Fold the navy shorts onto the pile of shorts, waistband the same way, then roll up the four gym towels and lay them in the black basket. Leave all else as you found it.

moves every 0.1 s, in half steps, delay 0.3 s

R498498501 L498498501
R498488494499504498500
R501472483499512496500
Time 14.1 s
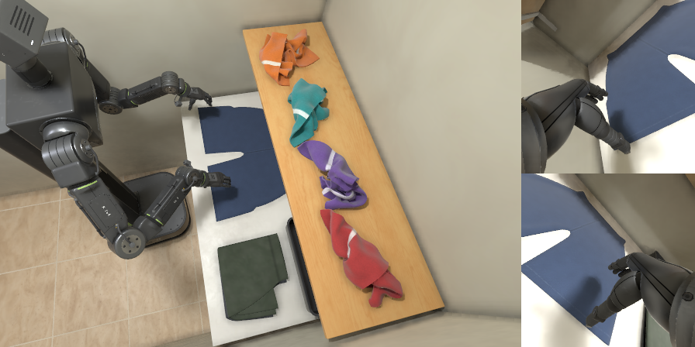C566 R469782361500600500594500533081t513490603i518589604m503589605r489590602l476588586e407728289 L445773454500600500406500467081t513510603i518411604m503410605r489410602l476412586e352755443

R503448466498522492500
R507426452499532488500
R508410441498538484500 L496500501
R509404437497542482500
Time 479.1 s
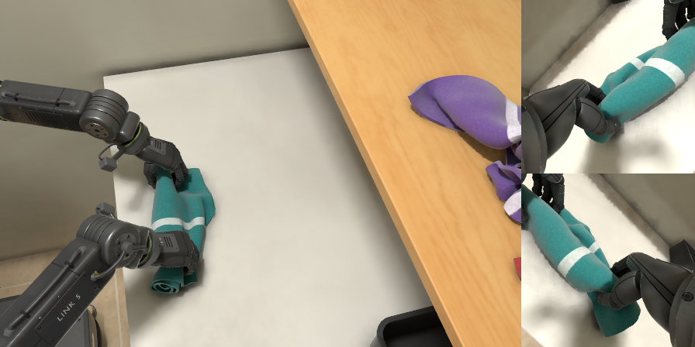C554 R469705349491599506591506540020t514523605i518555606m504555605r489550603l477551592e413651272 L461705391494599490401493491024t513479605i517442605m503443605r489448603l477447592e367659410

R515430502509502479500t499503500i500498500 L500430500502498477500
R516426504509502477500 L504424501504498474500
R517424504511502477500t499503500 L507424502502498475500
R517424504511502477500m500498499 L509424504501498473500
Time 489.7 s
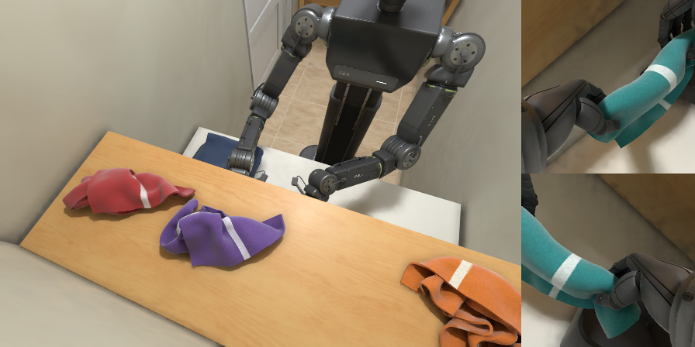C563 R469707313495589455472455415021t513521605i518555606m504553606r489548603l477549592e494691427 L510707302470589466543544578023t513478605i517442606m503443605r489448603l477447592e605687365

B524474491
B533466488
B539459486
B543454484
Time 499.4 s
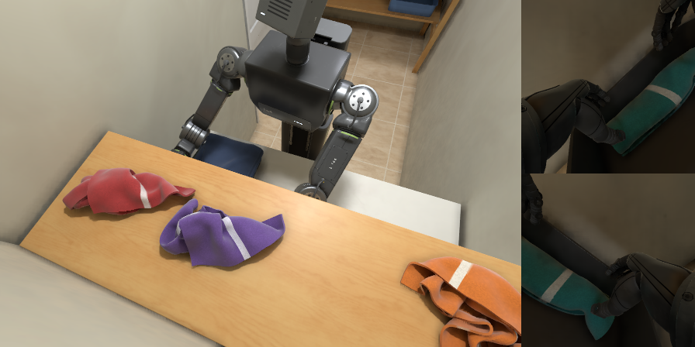C563 R390728296496595468462469413056t513505604i518574605m503574605r489574602l476576592e426701400 L429728280474595480554531578057t513496604i517426605m503426606r489426602l477425591e527684324

R510472519508500496500 L509472521507500495500
R509478518507498498500 L509478518507500495500
R507482514 L508482515l501500501
R505486509 L507488511
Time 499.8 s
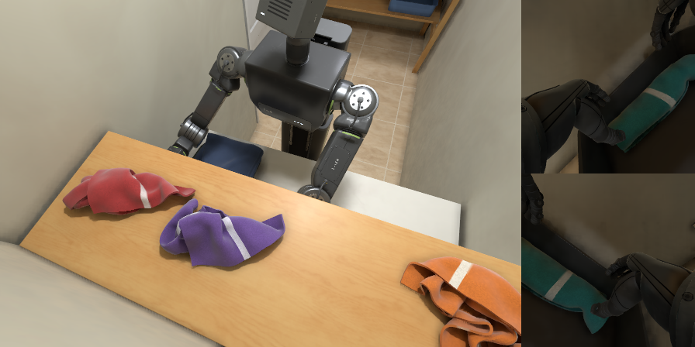C563 R391723298498596472462473411056t513505604i518574605m503574605r489574602l476576592e425701401 L431723283477596483555527579057t513496604i517426605m503426606r489426602l477426591e529682321

R505492507503500500500
Ll500499500
hold
hold
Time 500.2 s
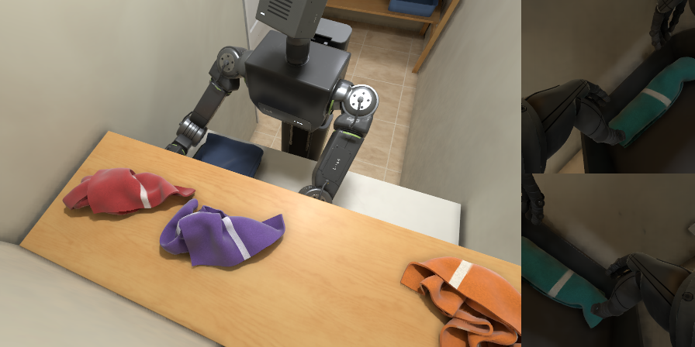C563 R391720301499597474463475411056t513505604i518574605m503574605r489574602l476576592e423700402 L432720285479597485556524579057t513496604i517426605m503426606r489426602l477425592e530681320

B499500500
B492503503
B480507509
B465511515
B453514520
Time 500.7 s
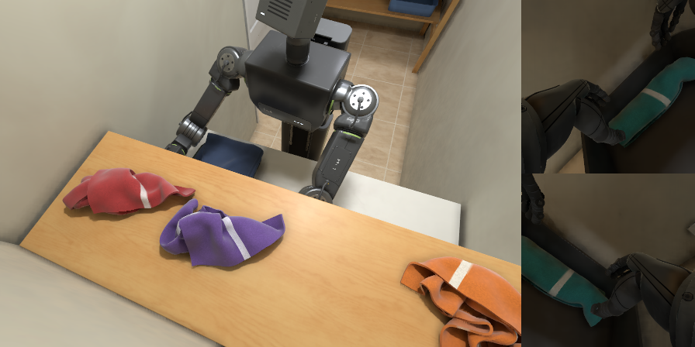C563 R392720301499597475462476410056t513505604i518574605m503574605r489574602l476576592e423700402 L432720285479597486556524579057t513496604i517426605m503426606r489426602l477424591e530681320

B445517523
L505496504 B442519524
B443518523
B449516521
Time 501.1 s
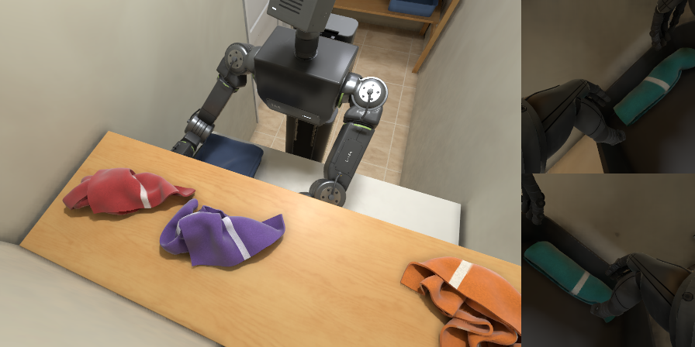C563 R406721305500597475466476409056t513505604i518574605m503574605r489574602l476576592e434700408 L446721291479597485553524581057t513496604i517426605m503426606r489426602l477424591e544682330

B459513518
B472509512
B486504506
hold
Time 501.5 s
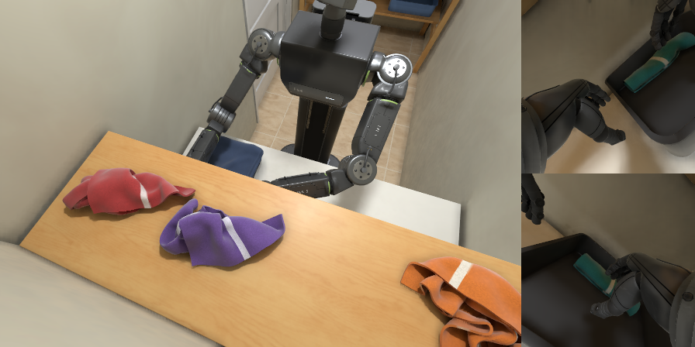C563 R432720315501597475472476407056t513505604i518574605m503574605r489574602l476576592e452700418 L473720303480597483547524585057t513496604i517426605m503426606r489426602l477424591e567681348

hold
hold
hold
hold
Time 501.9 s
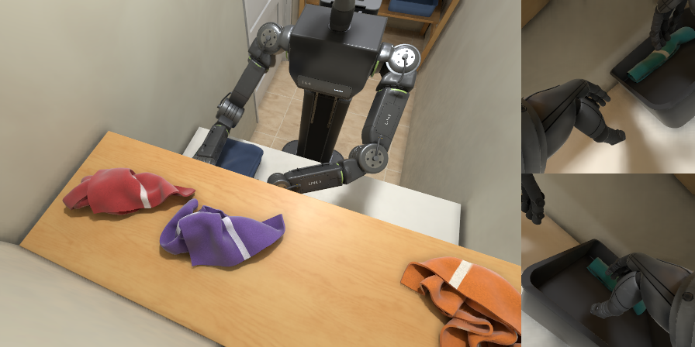C563 R440720318502597475474476406056t513505604i518574605m503574605r489574602l476576592e458700422 L482720307480597483545524586057t513496604i517426605m503426606r489426602l477424591e574681355

hold
hold
hold
hold
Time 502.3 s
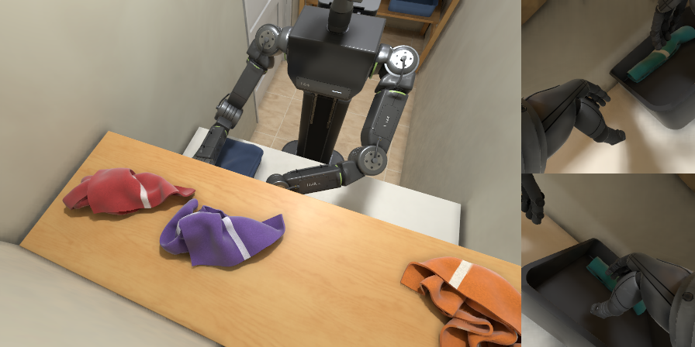C563 R439720318502597475474476406056t513505604i518574605m503574605r489574602l476576592e458700422 L481720307481597483545524586057t513496604i517426605m503426606r489426602l477424591e574681354

hold
hold
B496500500
B485501500
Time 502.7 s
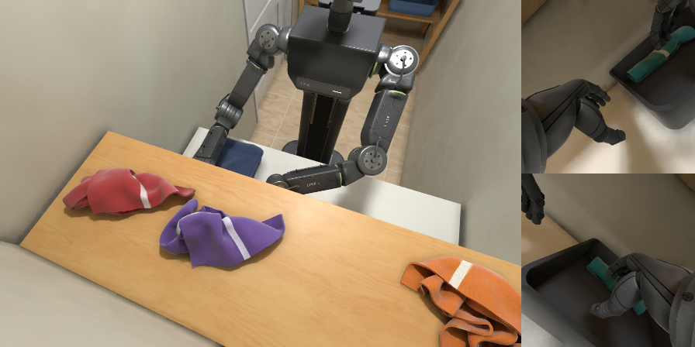C563 R439720317502597475474476406056t513505604i518574605m503574605r489574602l476576592e458700422 L481720307481597483545524586057t513496604i517426605m503426606r489426602l477424591e574681355

B470502501
B460502501
B460502501
B470501501
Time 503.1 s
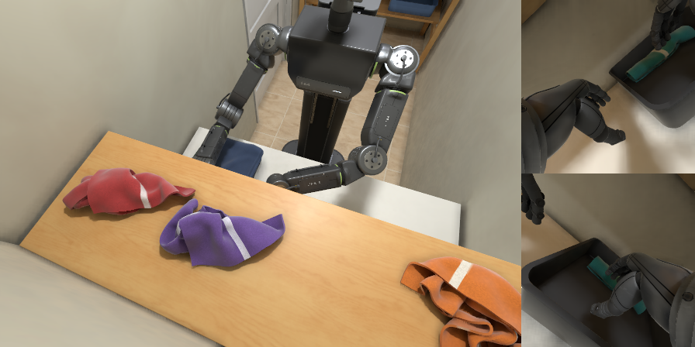C563 R440721319502597475474477406056t513505604i518574605m503574605r489574602l476576592e459700424 L482721308481597483545524586057t513496604i517426605m503426606r489426602l477424591e575681357

hold
hold
hold
hold
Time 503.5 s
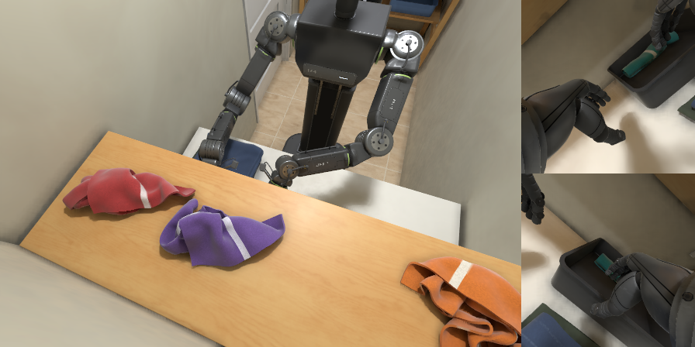C563 R448719335502597474475475406056t513505604i518574605m503574605r489574602l476576592e465700438 L490719324480596482545525586057t513496604i517426605m503426606r489426602l477424591e582681370

hold
hold
hold
hold
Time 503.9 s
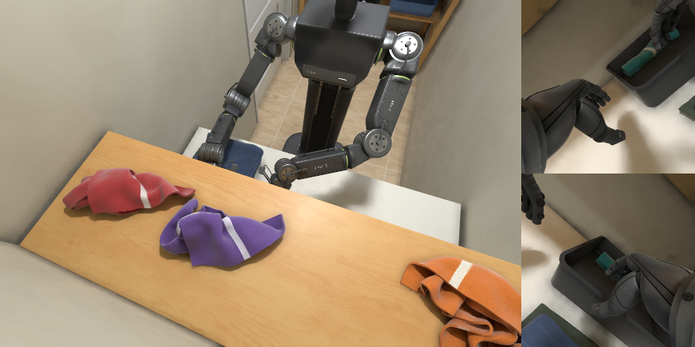C563 R447721332502597475474477406056t513505604i518574605m503574605r489574602l476576592e465700438 L488721322481597483545524586057t513496604i517426605m503426606r489426602l477424591e582681371

hold
hold
hold
hold
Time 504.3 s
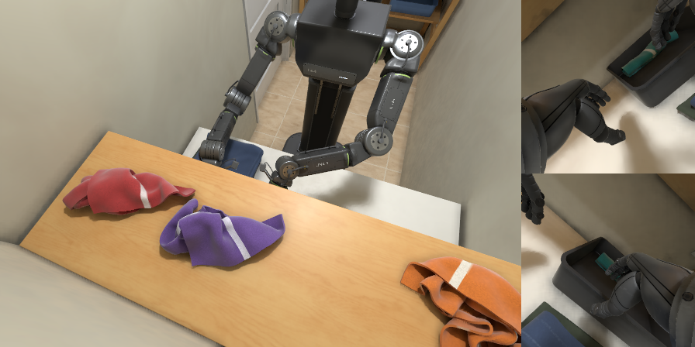C563 R447720334502597475475476406056t513505604i518574605m503574605r489574602l476576592e465700438 L489720323481597483545524586057t513496604i517426605m503426606r489426602l477424591e582681371

hold
R506494508499502502500 L517492511497500500500
R512490513 L532486521493498502500
R519482524496504502500 L557476535489498504500
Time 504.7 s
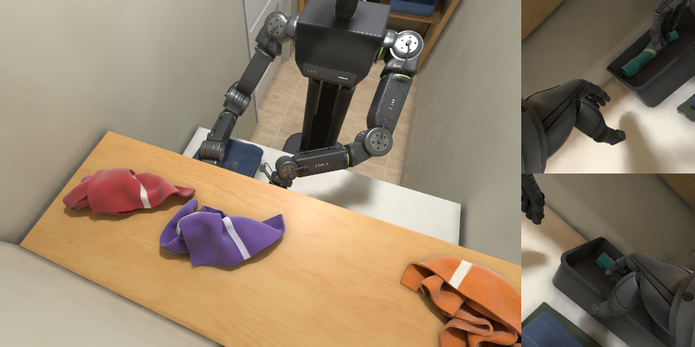C563 R447720334502597475475476406056t513505604i518574605m503574605r489574602l476576592e465700438 L489720323481597483545524586057t513496604i517426605m503426606r489426602l477424591e582681371

R524476531495504503500 L573472543488496505500
R529474534493506505500 L585470548486496504500
R527472536493506505500 L589470549486496504500
R529472534493506505500 L593474544485496506500e593512498
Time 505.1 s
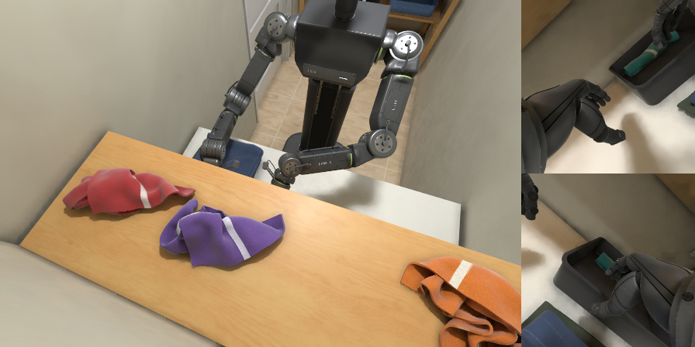C563 R448719335501597474474475407056t513505604i518574605m503574605r489574602l476576592e465701440 L492719325480596480544527586057t513496604i517426605m503426606r489426602l477424591e587683370

R529470534493506505500 L596476541485494506500e595508502
R529468534493506505500 L600484537483494504500e595506505
R529466534493506505500 L602488534485494503500
R528466532493506505500 L605494528487494503500
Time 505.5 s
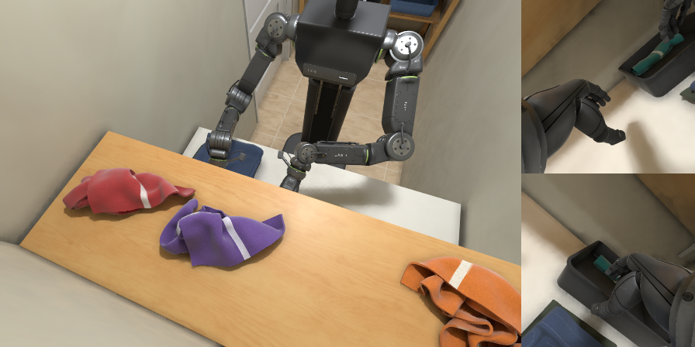C563 R452715340498596470471471409056t513505604i518574605m503574605r489574602l476576592e466705445 L506714332478593472541535584057t513496604i517426605m503426606r489426602l477424591e602686369

R527464530493506505500 L603496524489494501500
R528464529 L604500519491494498500
R527462528496504505500 L605502515491494498500
R527462528496504505500 L605500512493494499500e595480527
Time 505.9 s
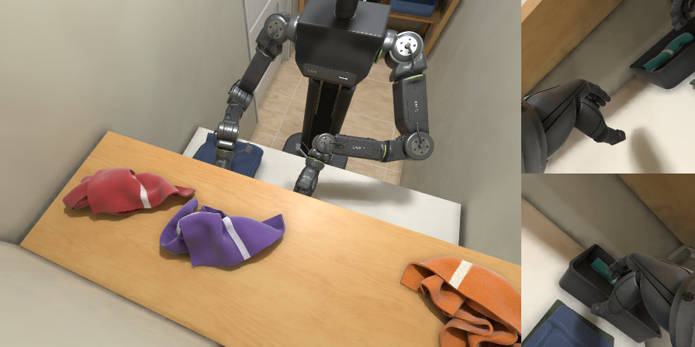C563 R457710345494594467469467411056t513505604i518574605m503574605r489574602l476576592e467708449 L522711337476590463538544582057t513496604i517426605m503426606r489426602l477424591e618688370

R525460526498504506500 L606500511493494499500e595474530
R525460526498504506500 L606500508493494499500e594468532
R523460522498504506500 L604502504493494499500
R522462521496504505500 L597502500493494499500
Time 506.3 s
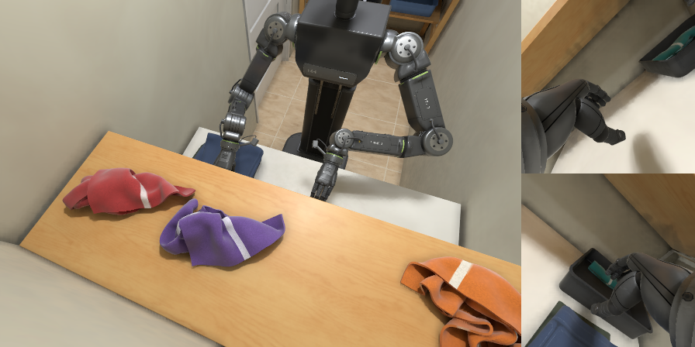C563 R461704349491593464468463413056t513505604i518574605m503574605r489574602l476576592e468709451 L538711339477588458535548580057t513496604i517426605m503426606r489426602l477424591e633687374

R519466518 L585500498494494498500
R514472514497502503500 L568498497
R509480511 L551500498496496499500
R505488507 L533500499
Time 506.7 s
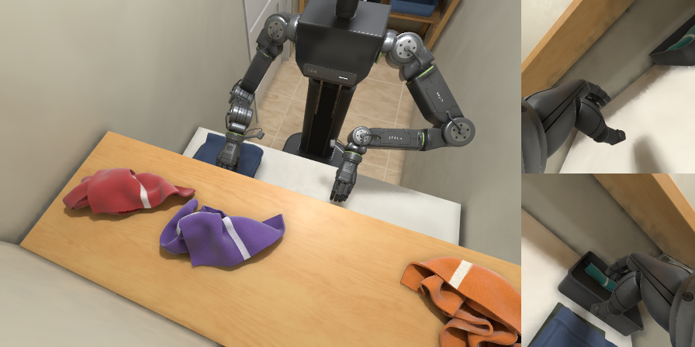C563 R464698353487592463467461414056t513505604i518574605m503574605r489574602l476576592e468709451 L555712340479586454533551580057t513496604i517426605m503426606r489426602l477424591e648682379

hold
hold
R500498503
hold
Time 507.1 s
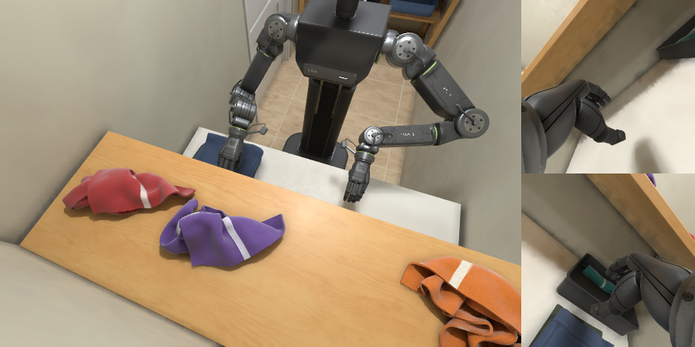C563 R466694355485591462466460415056t513505604i518574605m503574605r489574602l476576592e468709450 L564712339480585451531553579057t513496604i517426605m503426606r489426602l477424591e656678384

hold
hold
hold
R497498503 L497498503
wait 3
L499500502
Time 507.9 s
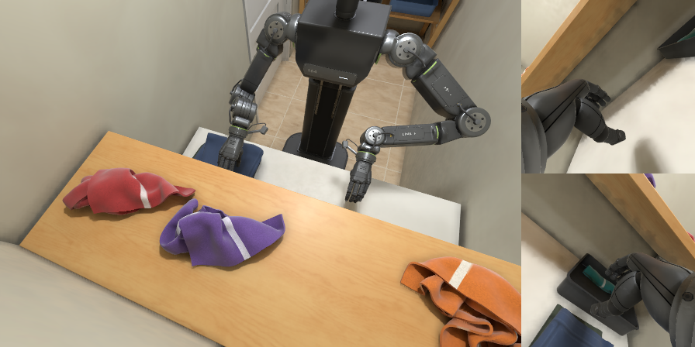C563 R466694355485591462467460415056t513505604i518574605m503574605r489574602l476576592e468709450 L565712339480585451531553579057t513496604i517426605m503426606r489426602l477424591e657678384

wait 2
R499496502 L500496503
R499488502e500488500 L500488503e500486497
R500476503e500476500 L500474503e500472497
R500462503e502460501 L500460503e498458499
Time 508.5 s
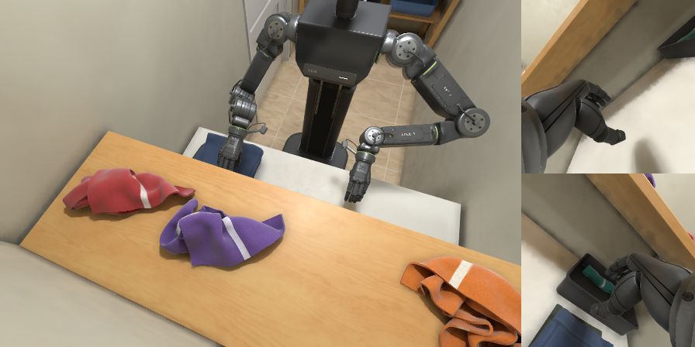C563 R466694355485591462467460415056t513505604i518574605m503574605r489574602l476576592e468709450 L565712339480585451531553579057t513496604i517426605m503426606r489426602l477424591e656678384

R500448503e500450500 L500448503e498448499
R500434503e500440494 L500436503e500442497
R500430503e498438493 L500430503e500438497
R500432503e498440493 L500432503e500440497
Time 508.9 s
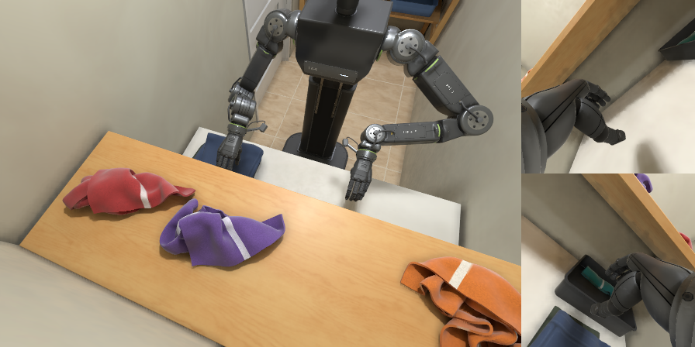C563 R466690355485591462467460415056t513505604i518574605m503574605r489574602l476576592e468706450 L565707339480585451531553579057t513496604i517426605m503426606r489426602l477424591e656674384

R500438503e498442496 L499438502e498444499
R500444503e501444498 L500444500e498446499
R500446503e500444500 L500444500e498446499
R500444503e501444498 L500444503e500446500
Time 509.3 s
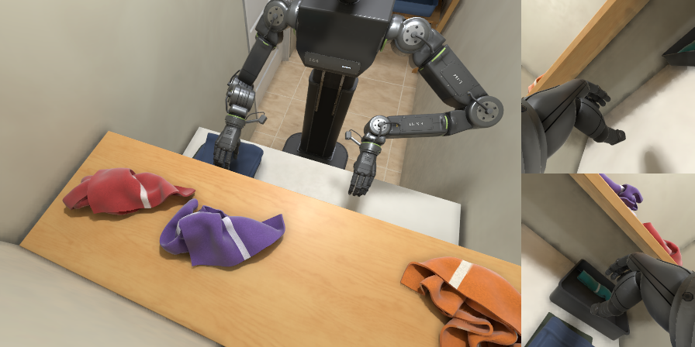C563 R466679355485591462467460415056t513505604i518574605m503574605r489574602l476576592e468696449 L565697339480585451531553579057t513496604i517426605m503426606r489426602l477424591e656665383

R500442503e500444497 L500442503e500444500
R500444503e501444498 L500444503e498446499
R500444503e500444500 L500444503e498446499
R499446502e500444500 L500446503e498446499
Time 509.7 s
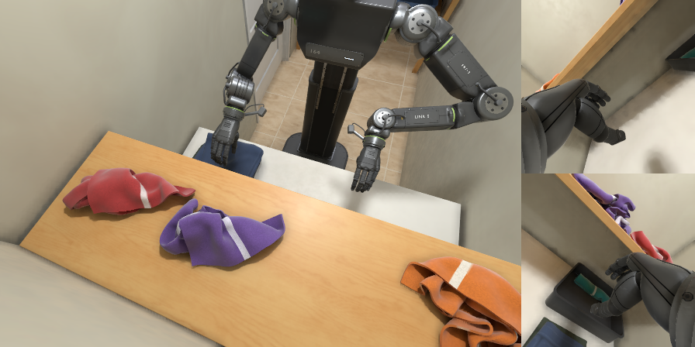C563 R466670355485592462467460415056t513505604i518574605m503574605r489574602l476576592e468687449 L565688339480585451531553579057t513496604i517426605m503426606r489426602l477424591e656656383

R499444502e501444498 L500444503e498446499
R500444503e501444498 L500444503e498444499
R500442503e501444498 L500442503e498444499
R500444503e500444500 L500444503e498444499
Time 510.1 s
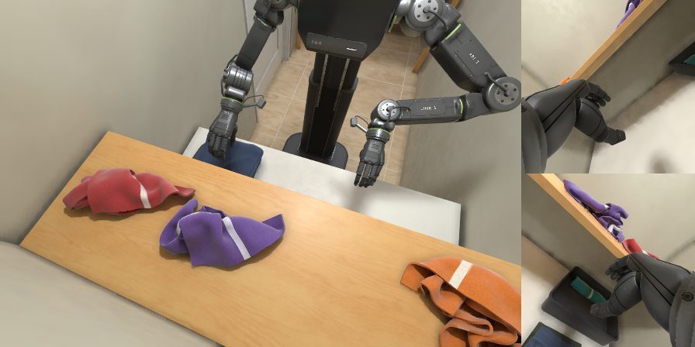C563 R466661355485591462467460415056t513505604i518574605m503574605r489574602l476576592e468678449 L565679339480585451531553579057t513496604i517426605m503426606r489426602l477424591e656647383

R500446503e502444501 L500446503e498446499
R500456503e503448505 L500454503e497448500
R500468503e503460505 L500466503e497462500
Re502476504
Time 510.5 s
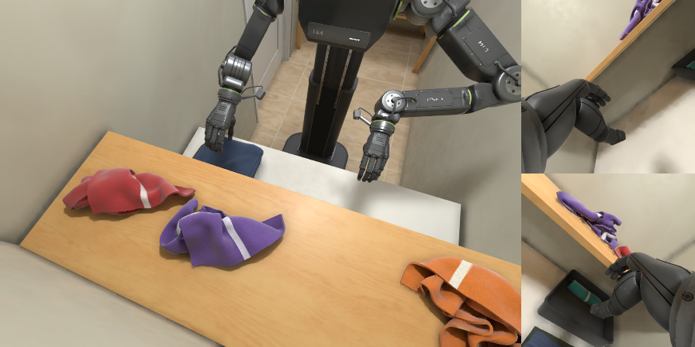C563 R466652355485591462467460415056t513505604i518574605m503574605r489574602l476576592e468670449 L565670339480585451531553579057t513496604i517426605m503426606r489426602l477424591e656638383

hold
hold
hold
R502478501e485484487
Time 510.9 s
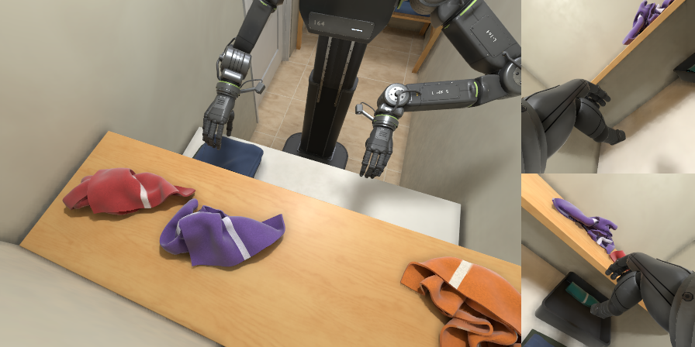C563 R466648355485591462467460415056t513505604i518574605m503574605r489574602l476576592e468663450 L565665339480585451531553579057t513496604i517426605m503426606r489426602l477424591e656631384

R503456500e427436491
R504430498502500501500e367370490
R498414499504500498500e346322491
R491406498508500496500e367304487 L499498502
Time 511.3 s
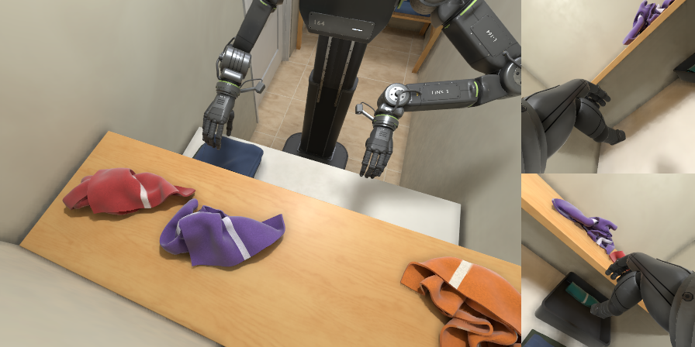C563 R466647355485592462467460415056t513505604i518574605m503574605r489574602l476576592e468662450 L565665339480585451531553579057t513496604i517426605m503426606r489426602l477424591e656631384

R484402494511502493500e405310483
R472404484516502493500e443336475
R461410472521502491500e470362467
R448420459525500489500e488386464
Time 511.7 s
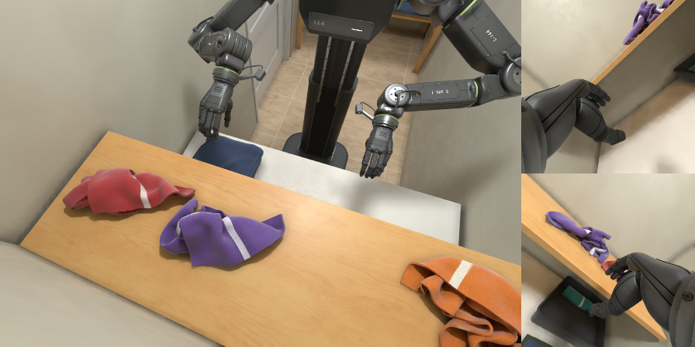C563 R467634353485592464467461414056t513505604i518574605m503574605r489574602l476576592e447639448 L565665339480585451531553579057t513496604i517426605m503426606r489426602l477424591e656631384

R442430448523500488500e502398457
R435446440525500489500e514406449
R432460435525500489500e524416444 Le497500497
R435472435523500491500e532426443
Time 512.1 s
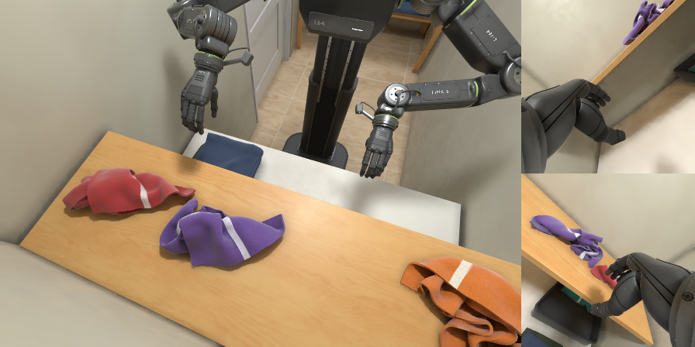C563 R460620349489596476465473410056t513505604i518574605m503574605r489574602l476576592e440615443 L565665339480585451531553579057t513496604i517426605m503426606r489426602l477424591e656631384

R441480440521500491500e538436443
R455488451515500494500e537450447
R466492463511500496500e533464457
hold
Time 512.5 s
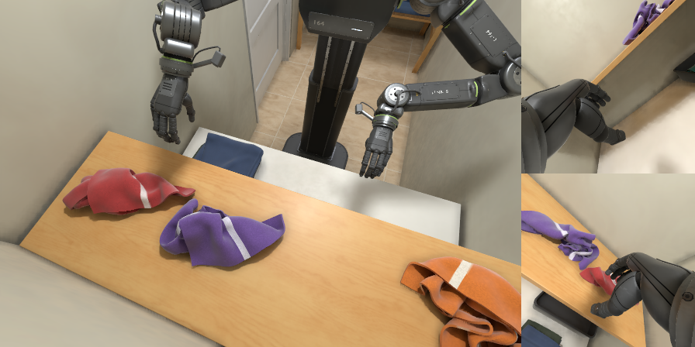C563 R450615339496599490463489408056t513505604i518574605m503574605r489574602l476576592e443601435 L565665339480585451531553579057t513496604i517426605m503426606r489426602l477424591e656631383

R491496492503500500500
hold
hold
R500500503
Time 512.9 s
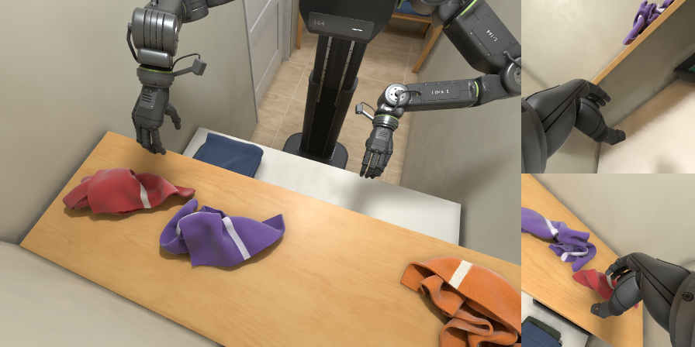C563 R444613333499600496463496407056t513505604i518574605m503574605r489574602l476576592e448594428 L565665339480585451531553579057t513496604i517426605m503426606r489426602l477424591e656630384

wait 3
Rt500499500i499502500m500496499r500499500
Rt500494500i498507500m500482492r500487497l501494501
Rt500489500i496512499m501466474r501467482l504472498
Rt500487499i496512498m501470467r502462463l506458480
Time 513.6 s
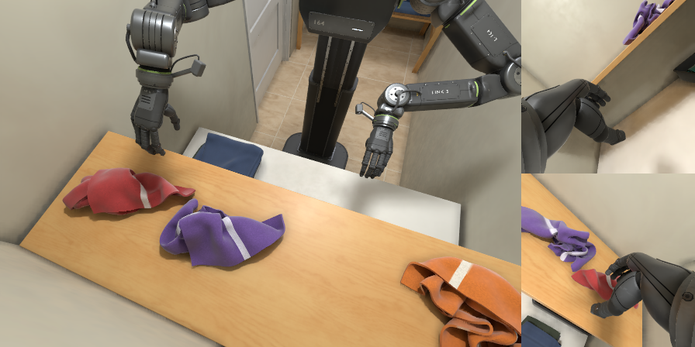C563 R444614332499600497463496407056t513505604i518574605m503574605r489574602l476576592e448594428 L565665339480585451531553579057t513496604i517426605m503426606r489426602l477424591e656630384

Rt500490499i497508498m502483468r502476460l504466463
Rr501492473l502485464
Rl500500479
Rm500500497r500500496l500502492
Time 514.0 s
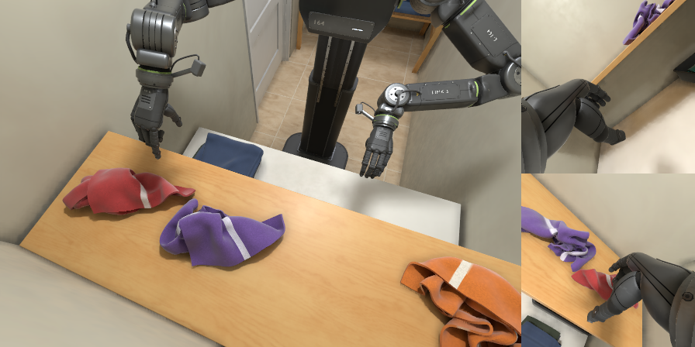C563 R444614332499600497463496407058t513493604i514587604m504539576r491536575l482538582e448594428 L565665339480585451531553579057t513496604i517426605m503426606r489426602l477424591e656630383

hold
hold
Rl500500499
hold
hold
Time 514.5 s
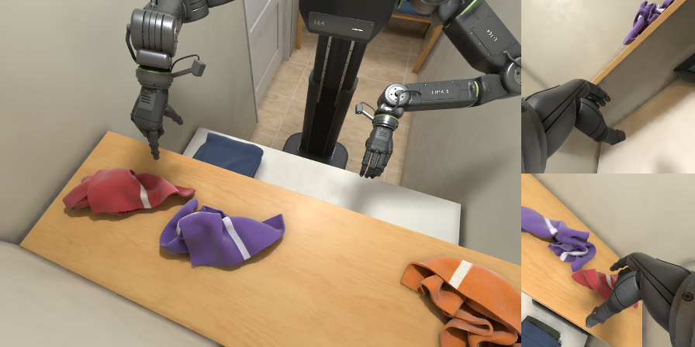C563 R444614332499600497463496407061t513489603i513589604m505537562r491534556l482533551e448594428 L565665339480585451531553579057t513496604i517426605m503426606r489426602l477424591e656630383

Rl501500499
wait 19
R502506494t500502501i500493502
R504514483t500508502i500486502e515498482
R506526468t500512501i500483501e524494471
R508534460503500500500t500512501i500488500
R506542458t500509500i500495500
R508548460t500508499i500495500
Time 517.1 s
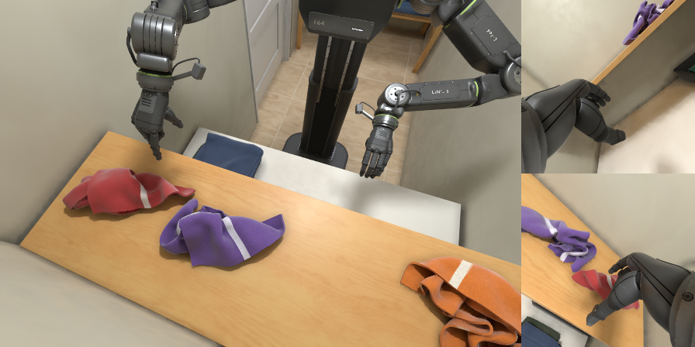C563 R444615331499600497463497407052t513493604i513579606m505537562r491534556l482533550e449594427 L565665339480585451531553579057t513496604i517426605m503426606r489426602l477424591e656630383

R508554462t500509499
R509556468501500498500t500508500i500489499m500500499r500500499
R508556475t500499500i500499500m500499500r501500500
R505550481t500501500
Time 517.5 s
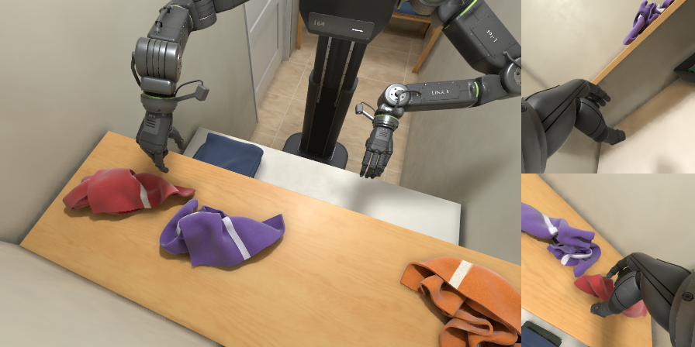C563 R445622324499600498463498407034t513506605i513569605m505537562r491534556l482533550e454594421 L565665339480585451531553579057t513496604i517426605m503426606r489426602l477424591e656631383

R506540487
R504530493502500501500
R503518497r499500500
hold
